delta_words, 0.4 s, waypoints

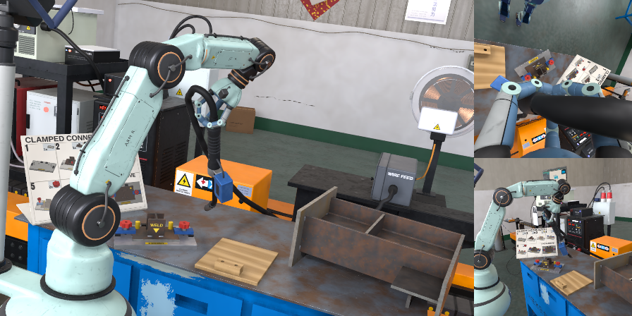R -65 294 1419, -54 84 -2, -67 -42 61, 0, tips 0 -8 133, 4 2 132, -6 1 132. Base. Camera 1624, 3 26 96, 99 -13 0

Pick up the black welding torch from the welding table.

R up 6 near 1 tipaway 2 tipright 1 open 10t500516488i483491483m519491483 B497497500
